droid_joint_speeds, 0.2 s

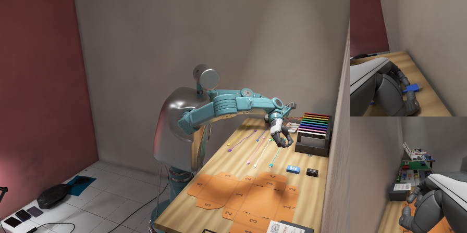R joints 148 39 -130 99 -106 112 1, 586 -411 249, 57 -42 -71, -56 -82 4, 2, tips 17 35 107, 18 60 108, 6 43 74. L joints 105 29 -128 40 -96 101 7, 587 527 -3, 16 60 -79, 96 -26 0, 4, tips 18 -32 106, 18 -60 108, 6 -43 70. Torso joints 154. Base. Camera 404 -1581 804, -24 91 -34, 97 24 -5

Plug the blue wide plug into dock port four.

[0.00, 0.00, 0.00, 0.00, 0.00, 0.00, 0.00, 0.98, 0.000, 0.000, 0.000, 0.000, 0.000, 0.000, 0.000, 0.000, 0.000, 0.03, 0.02, 0.00, 0.04, 0.00, 0.01, 0.00, 1.00, 0.000, 0.000, 0.000, 0.000, 0.000, 0.000, 0.000, 0.000, -0.011, 0.000, 0.000, 0.000, 0.00]
